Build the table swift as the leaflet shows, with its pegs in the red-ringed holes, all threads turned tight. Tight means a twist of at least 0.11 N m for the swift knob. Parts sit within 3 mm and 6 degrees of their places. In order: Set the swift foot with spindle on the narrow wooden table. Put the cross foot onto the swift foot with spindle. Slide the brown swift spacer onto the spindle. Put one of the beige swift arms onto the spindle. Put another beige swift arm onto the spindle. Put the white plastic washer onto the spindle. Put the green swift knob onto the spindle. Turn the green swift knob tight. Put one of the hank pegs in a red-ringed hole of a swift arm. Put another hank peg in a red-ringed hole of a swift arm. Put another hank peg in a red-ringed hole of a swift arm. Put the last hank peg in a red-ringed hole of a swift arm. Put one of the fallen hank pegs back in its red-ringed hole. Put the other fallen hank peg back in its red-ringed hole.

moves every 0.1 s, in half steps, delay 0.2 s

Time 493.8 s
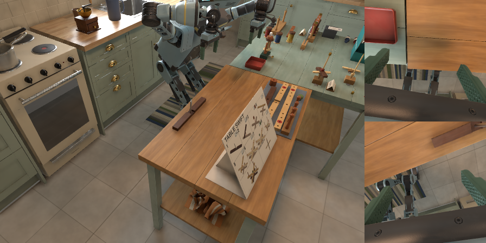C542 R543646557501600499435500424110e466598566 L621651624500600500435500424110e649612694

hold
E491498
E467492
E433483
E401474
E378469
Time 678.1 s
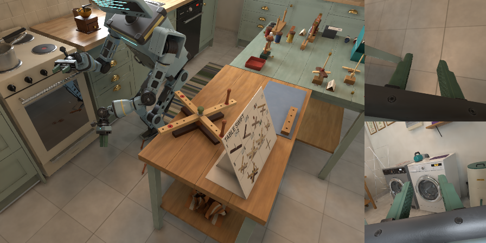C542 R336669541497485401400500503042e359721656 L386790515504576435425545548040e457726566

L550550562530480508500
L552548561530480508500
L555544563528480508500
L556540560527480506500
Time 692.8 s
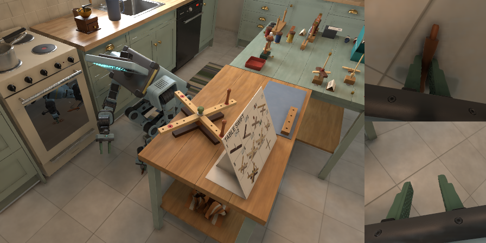C542 R380811517508568427419462456042e366798630 L433909560500600500401500515013e492807576

L484410474503496503497e534494489
L474410464509494508497
L465416452512490513497
L456428444516488518497
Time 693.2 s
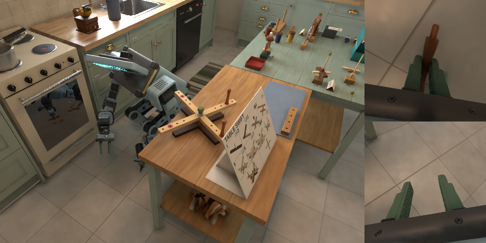C542 R380811517508568427419462456042e366798630 L430893556498600502401497513013e498806576

L452438437518486524497
L449444434520484525497
L449446434520482525497
L447448435520482523497
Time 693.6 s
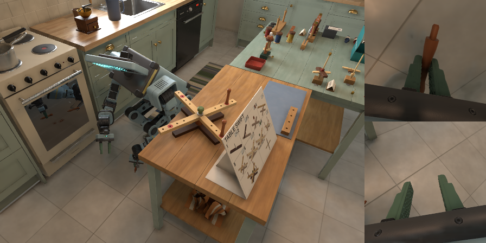C542 R380811517508568427419462456042e366798630 L419877541479597514402479500013e498806568

L449448436520484523497
L449446436520484525497
L449446434518484526497
L449446434518484526500
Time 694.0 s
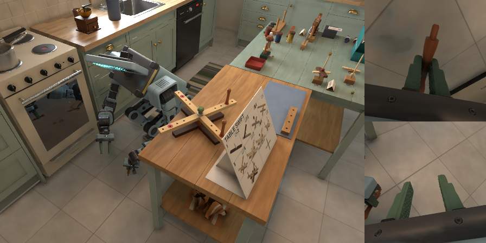C542 R380811517508568427419462456042e366798630 L407865527460588525409463484013e491807560

L450446434520484523500
L450446434520484523500
L449444434520482525500
L449444434520482525500
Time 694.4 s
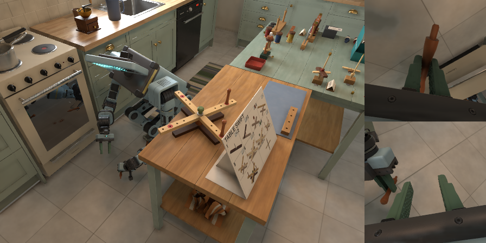C542 R380811517508568427419462456042e366798630 L398854514443577530418452469013e485806553

L451444435518484524500
L455442449518484524500
L461440468517484522500
L469440495514488519500
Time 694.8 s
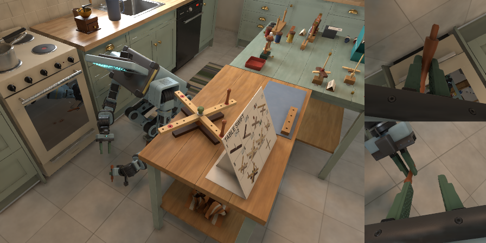C542 R380811517508568427419462456042e366798630 L386840499424557532435443449013e473804544

L480444517510490514500
L488454529507492510500
L492464530507494508500
L498480520
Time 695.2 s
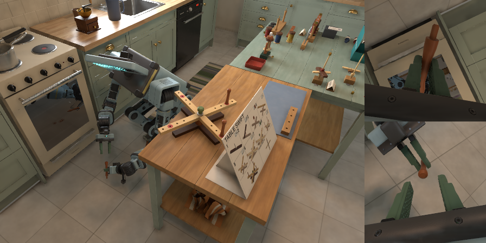C542 R380811517508568427419462456042e366798630 L381828501416546530446441440013e471805548

hold
L500500500
hold
R501502498
R503516489502500501500
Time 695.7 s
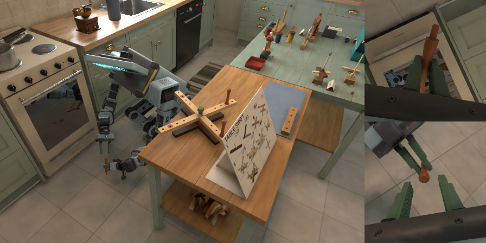C542 R380811517508568427419462456042e366798630 L380825504415543530448441438013e472805550

R502528480
R502530479
R502526479500502500500
R504522478
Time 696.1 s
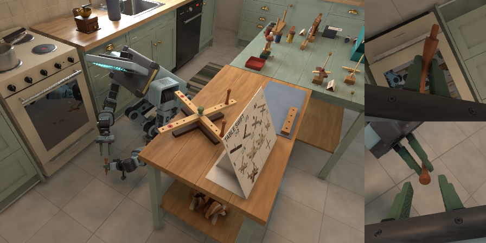C542 R381815514507569428419462455042e367797627 L380825503415543530448441438013e472805550

R502522480
R502520480
R502518480
hold
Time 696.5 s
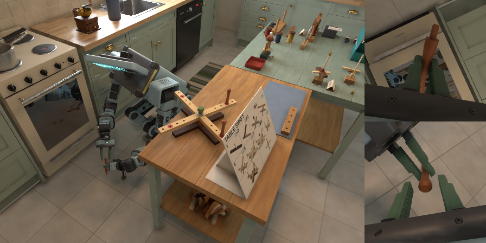C542 R381820510507569428419462456042e369796624 L380825503415543530448441438013e472805550

hold
hold
R500500500500500500477
hold
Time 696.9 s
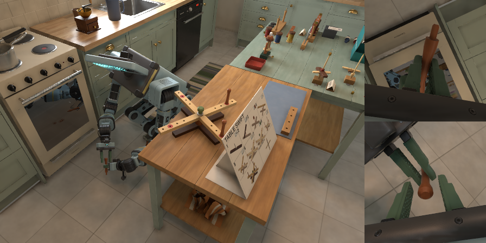C542 R381822508507569428419462456042e370796623 L380825503415543530448441438013e472805550

hold
R500500500
hold
hold
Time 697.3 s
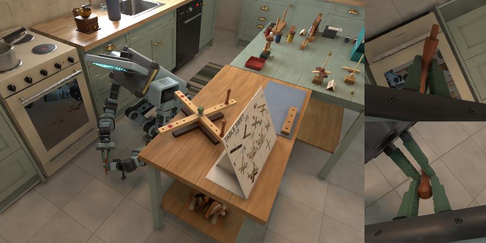C542 R381822508507569428419462456020e370796623 L380825503415543530448441438013e472805550

L500500500500500500523
hold
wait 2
Le512500492
L498500501e529496479
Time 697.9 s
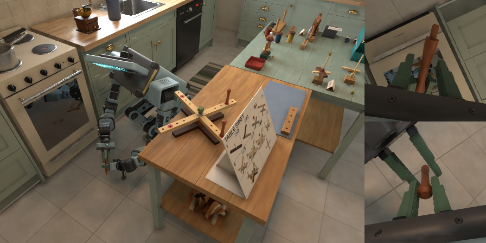C542 R381822508507569428419462456020e370796623 L380825503415543530448441438036e472805550

Le537494472
Le539492469
L502500499e538490467
L520494490e538490474
